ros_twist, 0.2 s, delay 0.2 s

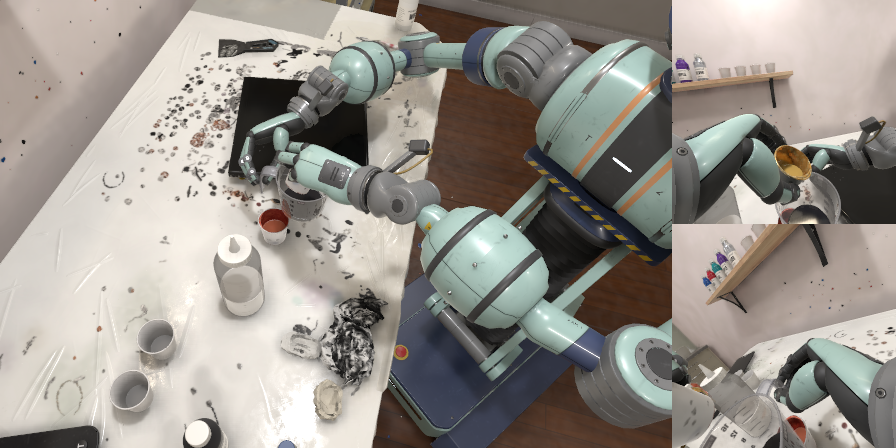R 509 -402 150, 57 69 -44, 76 -64 -1, 0, tips 17 42 123, 23 57 123, 6 57 121, -12 68 122. L 473 -317 248, -14 -60 -79, -63 66 -40, 45, tips 15 -15 124, 23 -77 125, 6 -74 125, -10 -41 61. Camera 776 78 849, -38 -39 -84, -79 60 8

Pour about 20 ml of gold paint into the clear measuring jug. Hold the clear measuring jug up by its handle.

right_twist: {linear: {x: -0.004, y: 0.012, z: -0.003}, angular: {x: 0.00, y: 0.00, z: 0.00}}
right_gripper: {position: 0.000}
right_thumb: {thumb_x: 0.000, thumb_y: 0.000, thumb_z: 0.000}
right_index: {index_x: 0.000, index_y: 0.000, index_z: 0.000}
right_middle: {middle_x: 0.000, middle_y: 0.000, middle_z: 0.000}
right_ring: {ring_x: 0.000, ring_y: 0.000, ring_z: 0.000}
left_twist: {linear: {x: 0.010, y: -0.005, z: 0.003}, angular: {x: 0.00, y: 0.00, z: 0.00}}
left_gripper: {position: 0.030}
left_thumb: {thumb_x: 0.000, thumb_y: 0.000, thumb_z: 0.000}
left_index: {index_x: 0.000, index_y: 0.000, index_z: 0.000}
left_middle: {middle_x: 0.000, middle_y: 0.000, middle_z: 0.000}
left_ring: {ring_x: 0.000, ring_y: 0.000, ring_z: 0.000}
